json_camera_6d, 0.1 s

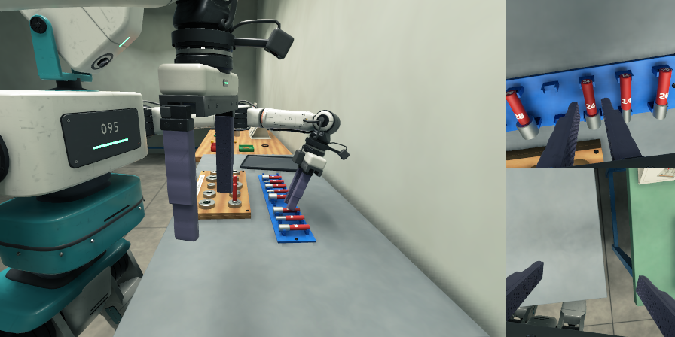R -58 45 338, -2 96 29, -19 28 -94, 128. L 113 104 769, -36 90 24, 7 28 -96, 31. Base. Camera 367, 2 -96 -29
{"right": {"position": [-0.058, 0.045, 0.338], "rotation": [0.981, 0.073, -0.177, -0.191, 0.277, -0.942], "gripper": 0.128}, "left": {"position": [0.113, 0.104, 0.769], "rotation": [0.931, 0.326, 0.166, 0.071, 0.285, -0.956], "gripper": 0.031}, "base": [0.000, 0.000, 0.000]}

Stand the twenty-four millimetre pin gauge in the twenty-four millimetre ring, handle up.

{"right": {"position": [-0.058, 0.045, 0.338], "rotation": [0.981, 0.073, -0.177, -0.191, 0.277, -0.942], "gripper": 0.128}, "left": {"position": [0.113, 0.120, 0.774], "rotation": [0.931, 0.326, 0.166, 0.071, 0.285, -0.956], "gripper": 0.031}, "base": [0.000, 0.000, 0.000]}
